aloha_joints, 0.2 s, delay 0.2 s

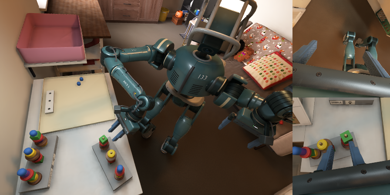R joints 98 26 -96 102 57 -94 -81, 551 -116 178, 59 -26 -76, -41 -91 0, 36. L joints 147 69 -108 121 -54 109 -125, 300 293 320, 0 0 -100, 0 -100 0, 110. Torso joints 298. Base. Camera 753 79 778, -60 -26 -76, -57 80 17
[2.560, 1.205, -1.890, 2.110, -0.949, 1.910, -2.183, 1.00, 1.714, 0.452, -1.667, 1.781, 0.998, -1.633, -1.405, 0.33, 0.298, 0.000, 0.000, 0.000]

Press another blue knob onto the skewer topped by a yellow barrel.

[2.561, 1.203, -1.889, 2.109, -0.948, 1.912, -2.182, 1.00, 1.718, 0.736, -1.718, 2.024, 0.968, -1.635, -1.362, 0.33, 0.297, 0.000, 0.000, 0.000]
